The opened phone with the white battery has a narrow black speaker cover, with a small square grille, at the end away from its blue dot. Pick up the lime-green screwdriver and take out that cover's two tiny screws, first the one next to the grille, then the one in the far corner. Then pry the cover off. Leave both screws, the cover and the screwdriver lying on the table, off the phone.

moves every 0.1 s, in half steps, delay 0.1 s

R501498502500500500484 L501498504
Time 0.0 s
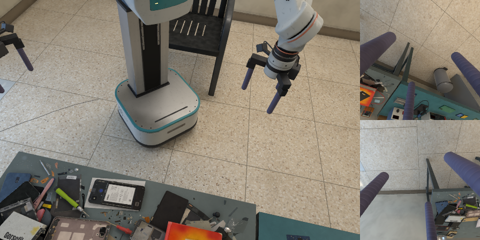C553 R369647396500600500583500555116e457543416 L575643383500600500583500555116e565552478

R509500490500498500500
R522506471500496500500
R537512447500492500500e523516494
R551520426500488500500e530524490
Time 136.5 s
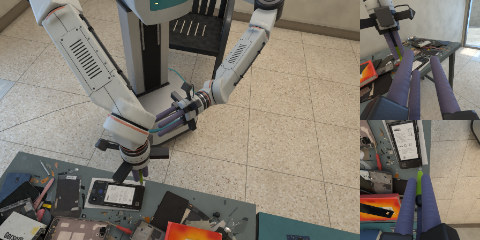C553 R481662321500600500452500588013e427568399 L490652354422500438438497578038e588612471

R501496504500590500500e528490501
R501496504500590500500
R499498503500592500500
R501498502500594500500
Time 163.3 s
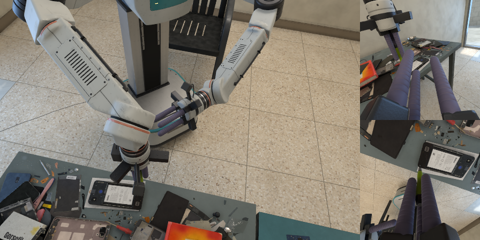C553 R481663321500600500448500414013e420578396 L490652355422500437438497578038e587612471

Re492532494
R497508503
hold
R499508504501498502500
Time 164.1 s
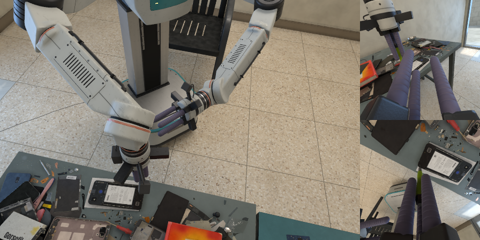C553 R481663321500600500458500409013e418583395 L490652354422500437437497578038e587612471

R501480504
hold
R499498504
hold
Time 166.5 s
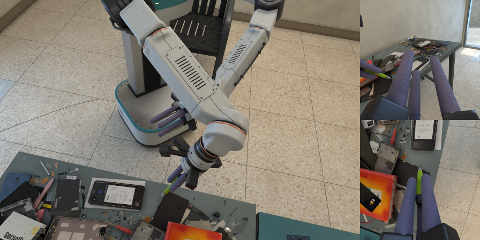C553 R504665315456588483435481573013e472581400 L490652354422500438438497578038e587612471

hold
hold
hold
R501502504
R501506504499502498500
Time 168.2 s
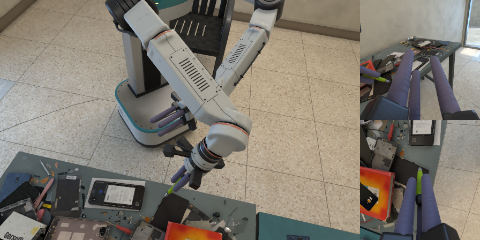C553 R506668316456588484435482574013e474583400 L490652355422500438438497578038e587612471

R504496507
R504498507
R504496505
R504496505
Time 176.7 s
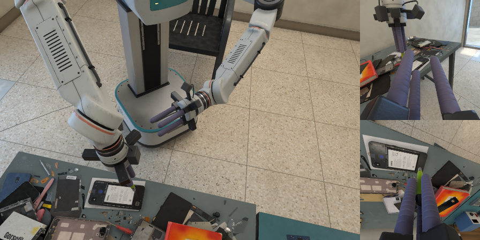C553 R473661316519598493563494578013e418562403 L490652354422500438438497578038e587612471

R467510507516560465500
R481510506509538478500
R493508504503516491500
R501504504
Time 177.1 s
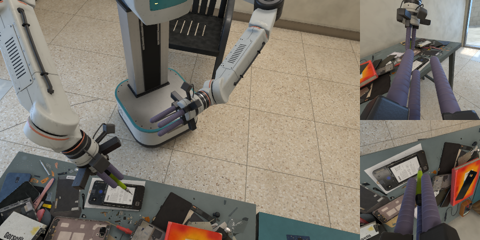C553 R466663316540591490585467541013e404565406 L490652355422500437437497578038e588612472

hold
hold
hold
R501498502
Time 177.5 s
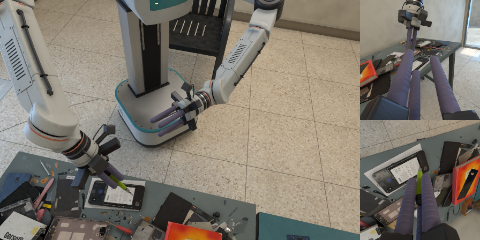C553 R466664316541591490585466540013e403566406 L490652354422500438438497578038e588612472

R503500503500502500500
R503502503
R503502503
R501502504
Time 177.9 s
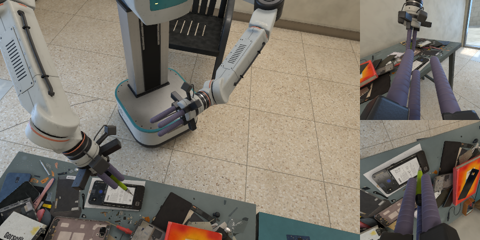C553 R466665316541591490586466539013e404566406 L490652354422500437438497578038e588612472

R501502504499500498500
R499502503499500496500
R495502504497500491500
R489506506494500483500
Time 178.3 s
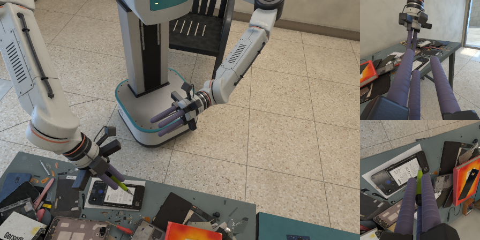C553 R466666316543590489585464539013e403567406 L490652355422500437438497578038e588612472

R484510508491500473500
R482512508492500469500
R482512508492500469500
R485514507492500471500
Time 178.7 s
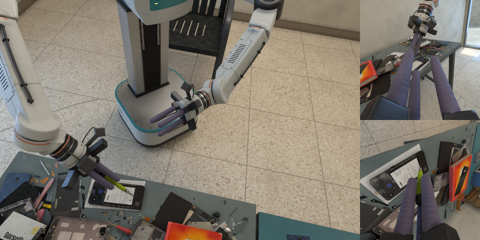C553 R463669317560579484576450541013e390576409 L490652355422500438438497578038e588612472

R488514508493500473500
R489512506494500477500
R491512505495500479500
R494510506495500480500
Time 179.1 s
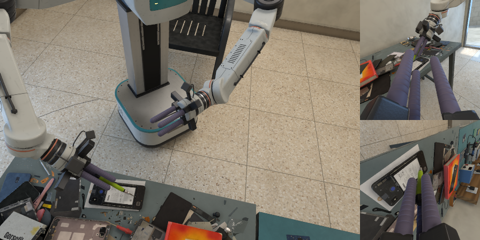C553 R460672318574564481565438544013e379590414 L490652355422500437437497578038e588612472

R496508506494500483500
R497506505495500485500
R497504505496500489500
R499502504497500491500
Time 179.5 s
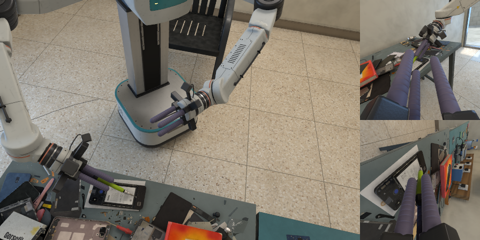C553 R459675318582553479556432547013e376597415 L490652354422500437438497578038e588612472

hold
R503498503499500498500
R505494503
R508492504501500504500
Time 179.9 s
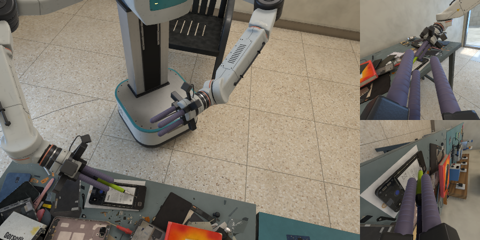C553 R460676318584550478554430547013e375599415 L490652355422500437438497578038e588612472

R509488503503500508500
R511486502504500511500
R511482502504500518500
R511478501506500525500
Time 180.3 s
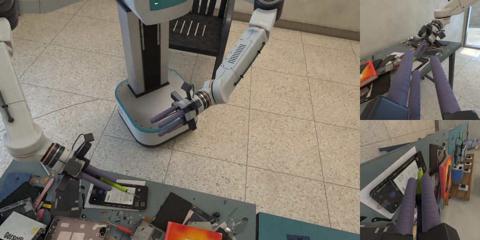C553 R462674318580556480558433546013e376596415 L490652354422500437438497578038e588613472

R515472499508500529500e537448477
R519472500508498535500e552432474
R519472500509500539500
R518472498509500539500
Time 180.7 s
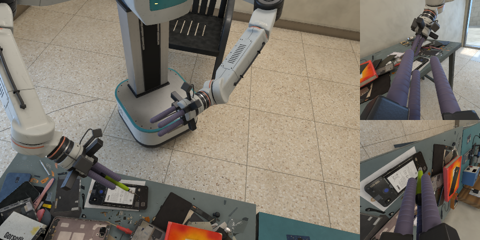C553 R465669318565574484572446543013e383585411 L490652354422500437438497578038e588613472

R518476496510500535500
R512486498505500521500
hold
R497498505500500500500
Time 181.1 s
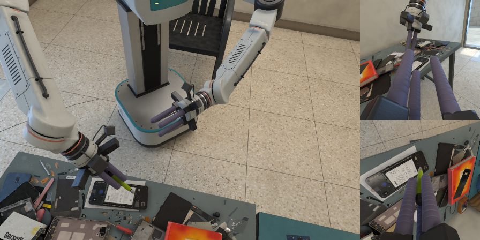C553 R468665316548587488582460540013e398570407 L490652354422500438438497578038e588613471

hold
R501496504501500502500
R508496506503500508500
R513498506503500514500
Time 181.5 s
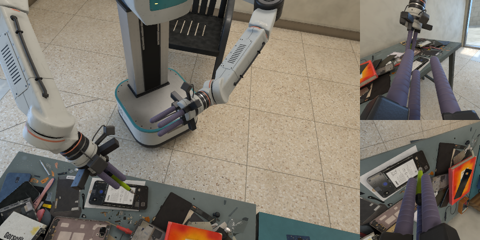C553 R468665317547587488583460540013e398570407 L490652354422500437437497578038e588613472

R508500506502500512500
R503500503
R505498503501500504500
R509494501502500506500
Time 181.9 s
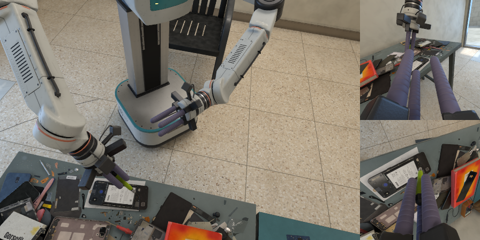C553 R470666317541590490585465539013e404567405 L490652355422500438438497578038e588613472

R511492501503500508500
R513492500503500508500
R511492501503500508500
R511494501503500508500
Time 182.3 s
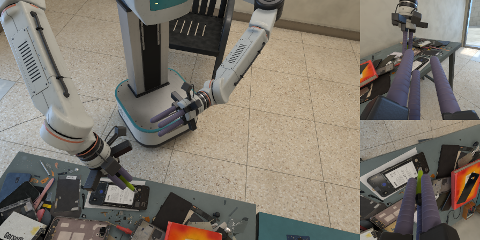C553 R472665316536593492587469538013e409565404 L490652354422500437437497578038e588613472

R511494501502500506500
R511496502502500506500
R511494501503500508500
R511494501501500508500
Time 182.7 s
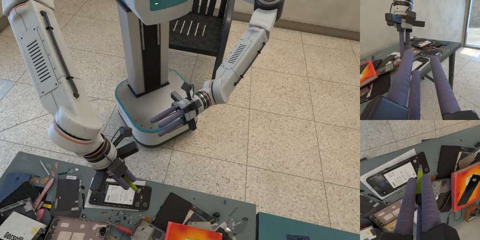C553 R474665316532595494589473538013e415564403 L490652354422500437438497578038e588613472

R511496501501500508500
R511496501503500508500
R511494501503500508500
R509494501
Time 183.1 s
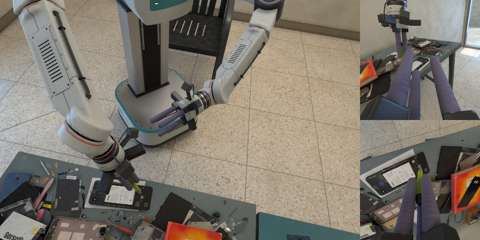C553 R477664315526597495590478537013e421563402 L490652354422500437437497578038e588613472

R507496502501500502500
R506496504501500502500
R503490503499500504500
R503484503500500506500
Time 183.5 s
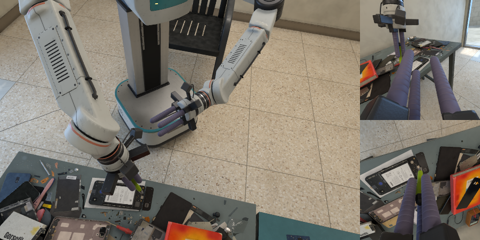C553 R478664315523597496591480537013e424563401 L490652354422500437438497578038e588613472

R503486503502500506500
hold
hold
R499496503
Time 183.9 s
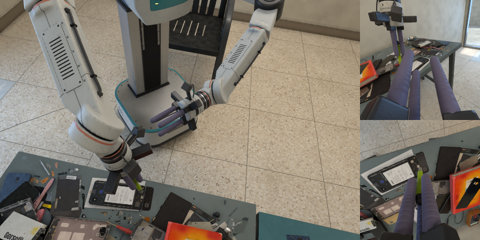C553 R479662315520598497591482537013e427562401 L490652354422500437437497578038e588613472

hold
hold
R494498500500498506500
R488498496502498512500
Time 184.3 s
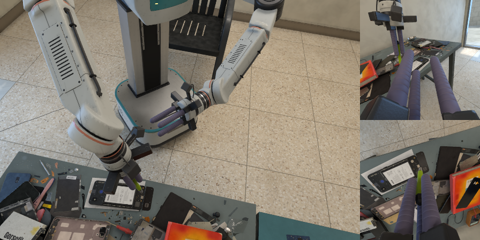C553 R478662315520598497591483537013e427562401 L490652355422500437438497578038e588613472

R489500498503500514500
R490502501502500512500
R491504503501500510500
R493504504500500506500
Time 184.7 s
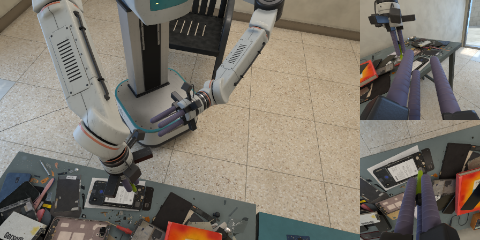C553 R476663314511599499592490538013e432563400 L490652354422500437437497578038e588613472

R495502504
R495500504
R495498504
R495498504
